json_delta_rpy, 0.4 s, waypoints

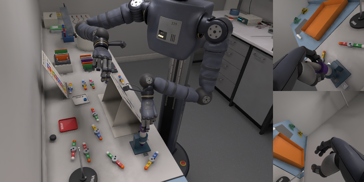R 537 -46 428, 49 30 -82, 46 70 54, 31, tips 15 23 124, 24 70 126, 6 70 125, -10 40 66, -21 39 59. L 406 87 148, 0 0 -100, -72 -69 0, 28, tips 16 -26 124, 24 -68 125, 6 -68 125, -11 -43 56, -22 -41 51. Base. Camera 1081 496 902, -68 -47 -57, -60 80 6

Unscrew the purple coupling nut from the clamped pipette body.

{"right": {"position": {"x": 0.2, "y": 0.3, "z": -0.1}, "thumb": {"thumb_x": 0.0, "thumb_y": -0.2, "thumb_z": 0.1}, "index": {"index_x": 0.0, "index_y": -0.1, "index_z": 0.0}, "middle": {"middle_x": 0.0, "middle_y": -0.1, "middle_z": 0.0}, "ring": {"ring_x": -0.1, "ring_y": 0.3, "ring_z": 0.0}, "little": {"little_x": 0.3, "little_y": 0.0, "little_z": -0.1}}, "left": {"position": {"x": 0.8, "y": 0.0, "z": -0.1}, "rotation": {"roll": 0.0, "pitch": 0.0, "yaw": -12.7}, "grip": 0.34, "thumb": {"thumb_x": 0.1, "thumb_y": 3.0, "thumb_z": 0.2}, "index": {"index_x": 0.0, "index_y": -2.8, "index_z": -0.1}, "middle": {"middle_x": -0.1, "middle_y": -2.9, "middle_z": 0.1}, "ring": {"ring_x": -0.2, "ring_y": -0.2, "ring_z": -0.2}, "little": {"little_x": 0.7, "little_y": 0.8, "little_z": 0.6}}, "base": {"forward": -0.2, "left": 0.0, "turn_left": 0.0}}
